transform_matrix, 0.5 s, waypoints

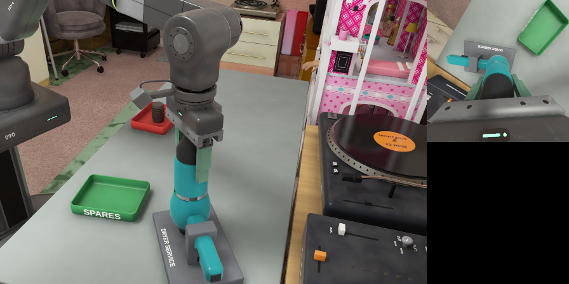R 774 -64 970, 0 0 -100, -92 40 0, 60. Camera 1101 -506 1356, -46 72 -52, 82 57 5
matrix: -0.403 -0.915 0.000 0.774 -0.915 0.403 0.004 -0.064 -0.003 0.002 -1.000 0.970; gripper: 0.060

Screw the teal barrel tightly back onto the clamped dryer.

matrix: -0.992 -0.125 -0.007 0.773 -0.125 0.992 0.003 -0.064 0.006 0.004 -1.000 0.969; gripper: 0.053
